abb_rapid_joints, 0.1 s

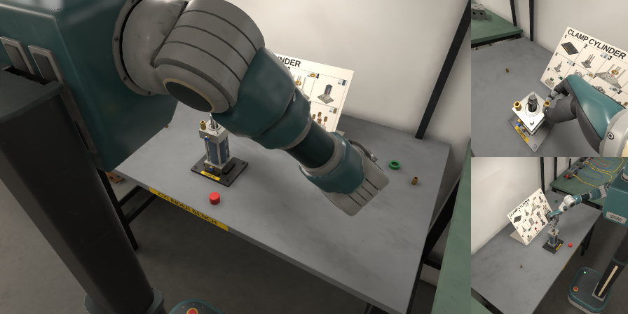R joints 29 30 -61 111 30 -55 54, 432 83 193, -16 40 -90, 93 36 -1, 1, tips 14 35 124, 16 58 125, 7 44 67, -10 40 59, -21 40 53. Torso joints 900. Base. Camera -219 -387 771, 61 42 -67, 52 -85 -6
MoveAbsJ [28.7,30.3,-61.1,110.8,29.6,-54.6,53.5], vmax, fine, tool0;
g_MoveTo 0.6;
Set_thumb [13.8,35.3,124.5];
Set_index [16.1,58.1,125.3];
Set_middle [6.6,43.7,66.6];
Set_ring [-9.6,40.3,58.7];
Set_little [-21.2,40.1,53.4];
Set_torso [899.8];
Set_base [0.0,0.0,0.0];

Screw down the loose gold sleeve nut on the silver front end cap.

MoveAbsJ [16.7,21.0,-56.1,115.2,-0.6,-71.2,77.7], vmax, fine, tool0;
g_MoveTo 0.0;
Set_thumb [16.7,47.6,120.4];
Set_index [17.8,46.9,121.5];
Set_middle [6.6,43.7,63.6];
Set_ring [-9.6,41.0,57.2];
Set_little [-21.2,41.1,51.4];
Set_base [-0.1,0.1,0.0];
